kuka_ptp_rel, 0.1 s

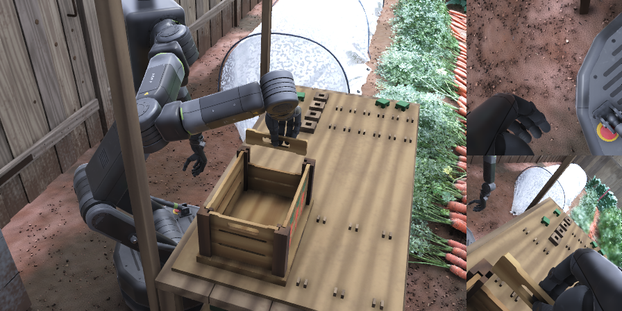R joints 109 126 -86 99 122 -100 -73, 145 -557 1062, 5 3 -100, 57 82 5, 0, tips 15 41 124, 21 53 125, 4 51 125, -13 47 121, -27 49 109. L joints 23 20 -98 34 66 -25 29, 170 250 411, -65 5 -76, -76 8 65, 42, tips 15 -18 125, 21 -75 125, 4 -75 125, -12 -76 122, -27 -78 109. Torso joints 324. Base. Camera -329 -1367 1672, 33 75 -57, 91 -41 -1

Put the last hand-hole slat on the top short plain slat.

R: PTP_REL {A1 0.03, A2 0.12, A3 -0.34, A4 -0.02, A5 -0.10, A6 0.19, A7 -0.28}
L: GRIP(41.5)
